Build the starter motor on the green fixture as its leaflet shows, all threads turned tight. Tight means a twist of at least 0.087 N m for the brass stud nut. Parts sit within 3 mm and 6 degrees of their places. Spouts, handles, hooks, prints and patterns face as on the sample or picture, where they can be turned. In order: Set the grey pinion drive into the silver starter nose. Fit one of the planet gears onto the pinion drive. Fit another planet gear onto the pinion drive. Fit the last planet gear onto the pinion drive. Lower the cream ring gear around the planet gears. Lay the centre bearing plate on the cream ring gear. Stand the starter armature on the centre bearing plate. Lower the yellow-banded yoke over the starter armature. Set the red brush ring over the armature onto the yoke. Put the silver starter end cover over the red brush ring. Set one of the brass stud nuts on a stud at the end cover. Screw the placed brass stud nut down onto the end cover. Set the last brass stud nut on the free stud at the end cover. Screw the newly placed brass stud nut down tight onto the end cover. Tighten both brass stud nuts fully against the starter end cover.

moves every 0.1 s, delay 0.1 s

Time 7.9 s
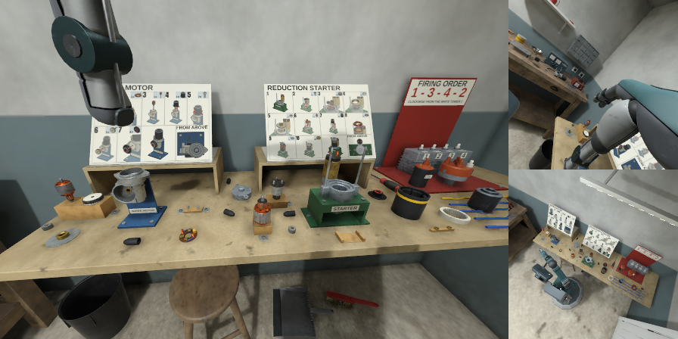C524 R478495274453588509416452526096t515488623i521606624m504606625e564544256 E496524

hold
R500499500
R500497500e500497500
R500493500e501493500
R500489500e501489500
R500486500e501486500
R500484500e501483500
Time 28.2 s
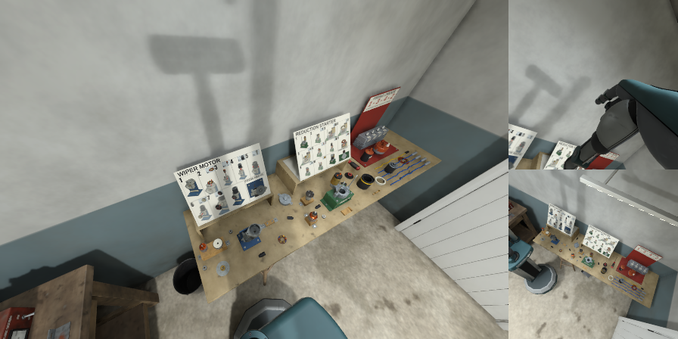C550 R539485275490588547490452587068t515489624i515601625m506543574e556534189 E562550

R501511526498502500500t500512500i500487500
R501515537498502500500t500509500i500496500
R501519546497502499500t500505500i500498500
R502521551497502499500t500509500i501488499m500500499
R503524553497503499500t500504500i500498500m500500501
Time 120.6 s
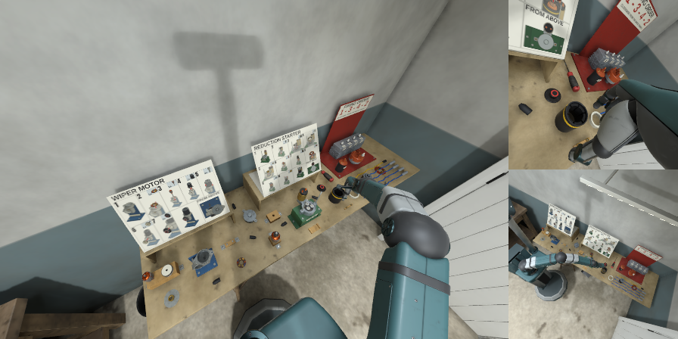C550 R626693372500600500542500591053t515500624i515593625m506543574e587589279 E562550

B503500500
B514500500
B528500500
B543500500
B554500500
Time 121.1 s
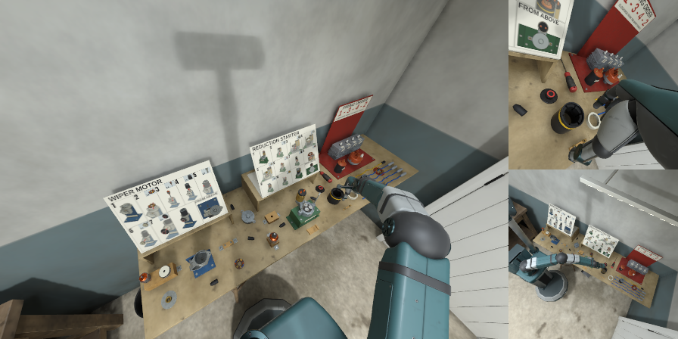C550 R627692372500600500542500591053t515500624i515593625m506543574e590589281 E562550

B561500501
B562500501
B560500501
B554500500
B544500500
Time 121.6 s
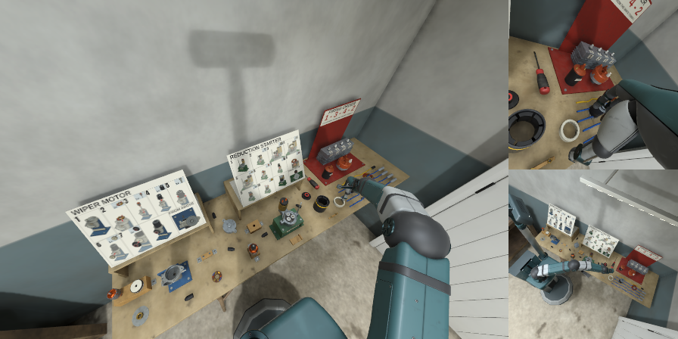C550 R626693372500600500542500591053t515500624i515593625m506543574e589589280 E562550

B531500500
B516500500
hold
hold
hold
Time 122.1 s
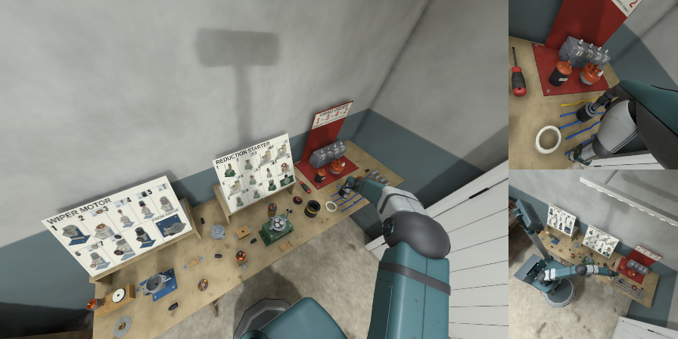C550 R626693372500600500542500591053t515500624i515593625m506543574e587589279 E562550

hold
R500506504
R497512507500499500500
R497523506
R498533504
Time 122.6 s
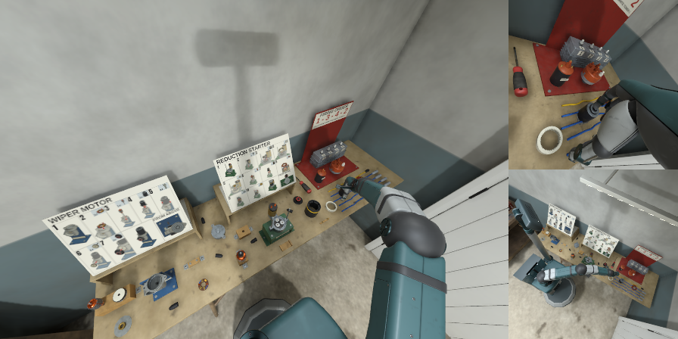C550 R626696374500600500541500591053t515500624i515593625m506543574e587594281 E562550

R500539502
R500540500
R500538499
R499536500
R500530500
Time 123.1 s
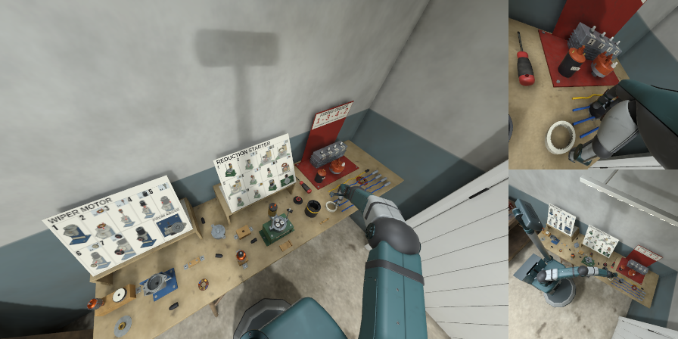C550 R625715375500600500541500591053t515500624i515593625m506543574e588610283 E562550

R500522500
R500511499
hold
hold
hold
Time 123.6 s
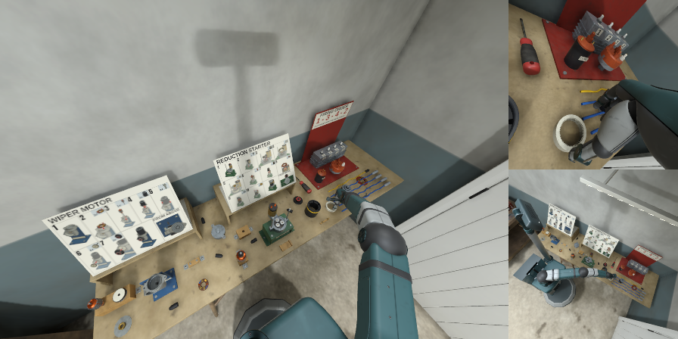C550 R625723375500600500541500591053t515500624i515593625m506543574e589616284 E562550

R500506500
R499512500
R499518500
R499521500
R499521499
